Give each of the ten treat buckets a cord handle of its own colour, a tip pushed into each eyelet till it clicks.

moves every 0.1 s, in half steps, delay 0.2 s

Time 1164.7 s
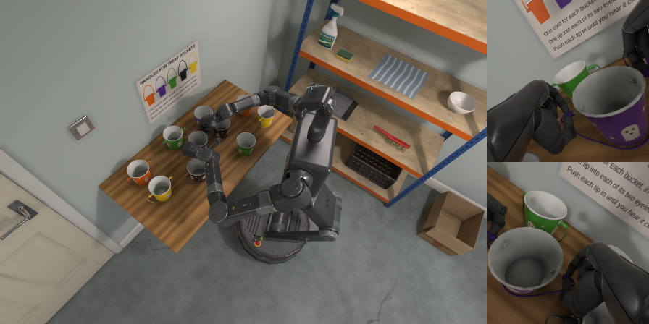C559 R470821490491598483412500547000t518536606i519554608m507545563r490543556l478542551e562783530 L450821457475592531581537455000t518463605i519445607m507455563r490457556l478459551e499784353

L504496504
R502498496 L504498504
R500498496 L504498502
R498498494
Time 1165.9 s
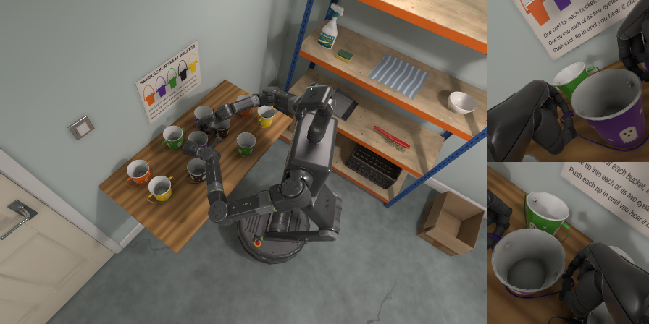C559 R469821489491598483412500547000t518536606i519554608m507545563r490543556l478542551e561783529 L451820458475592531581537455000t518463605i519444607m507455563r490457556l478459551e499784354

L500502496
R502498500 L500502498
hold
hold
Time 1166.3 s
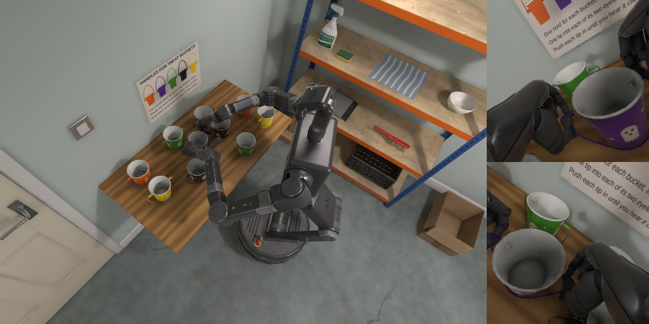C559 R469821489491598483412500547000t518536606i519554608m507545563r490543556l478542551e561783529 L450821458475592531581537455000t518463605i519445607m507455563r490457556l478459551e499784354

hold
L502498498
L504498498502498500500
L504498500
L504498502
L504498504
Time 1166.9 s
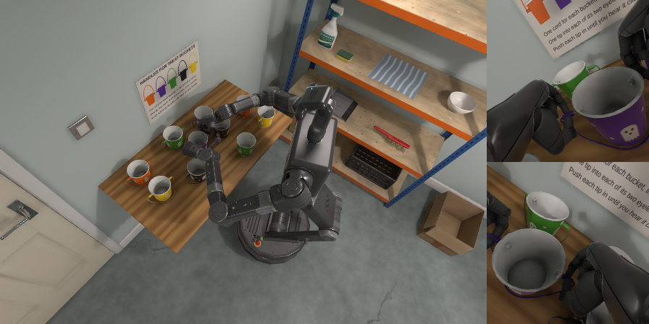C559 R469821489491598483412500547000t518536606i519554608m507545563r490543556l478542551e561783529 L451821458475592531582537456000t518463605i519445607m507455563r490457556l478459551e499784354

Rt501511495 L504498504
hold
hold
hold
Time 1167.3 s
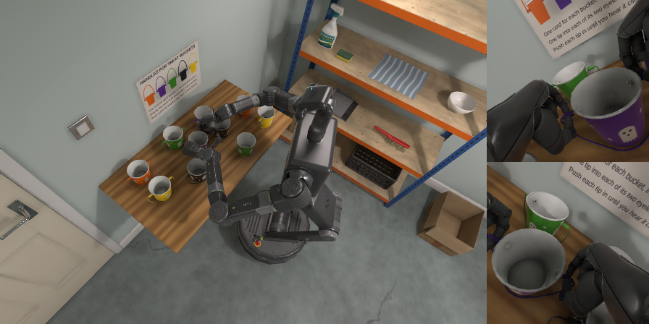C559 R469821489491598483412500547000t518536606i519554608m507545563r490543556l478542551e561783529 L451821458475592531582537456000t518463605i519445607m507455563r490457556l478459551e499785354

hold
hold
hold
L504498500
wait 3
R502496496500502500500t502515493i504483486 L502496500500498500500t502485491i503515491
R502496494500506500500i504483485 L504494500500496500500t502484490
R500496492 L506494504500496500500i503516490
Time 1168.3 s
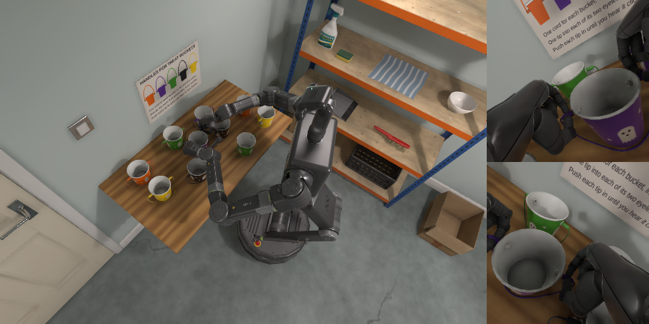C559 R469821489491598483412500548000t518536606i519554608m507545563r490543556l478542551e561783529 L451821459475592531582537457000t518463605i519445607m507455563r490457556l478459551e499785355

R498496490 L506496508
R496496488 L508498510
R494498486 L508498512
R494498482 L510496514
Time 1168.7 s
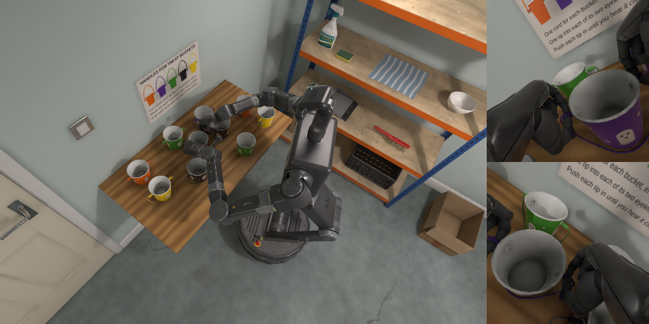C559 R469820489491598483413501550000t518536606i519554608m507545563r490543556l478542551e560783528 L452820459474592530583537458000t516463605i519445607m507455563r490457556l478459551e500785356

R494496482 L510496512e496496512
R496496484 L512496512
hold
R500496490 L510496508
